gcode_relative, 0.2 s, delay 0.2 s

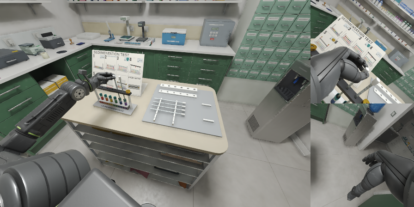R 415 -339 1112, 0 0 -100, 88 -48 0, 81, tips 13 -10 103, 18 89 104, 3 90 105, -11 90 102, -24 88 86. L 471 527 1096, 84 -51 -19, -51 -86 4, 7, tips 13 -28 104, 20 -48 105, 5 -49 105, -8 -35 49, -17 -32 46. Base. Head 31 42. Camera 123 45 1395, 63 39 -67, 52 -85 0

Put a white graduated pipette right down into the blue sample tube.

T2 G91 G1 X0.0 Y0.0 Z0.0 A0.0 B0.0 C0.0 S10.9
T2 M100 (thumb) -0.8 10.7 3.6
T2 M100 (index) 0.9 -6.8 1.9
T2 M100 (middle) 0.4 -5.7 1.5
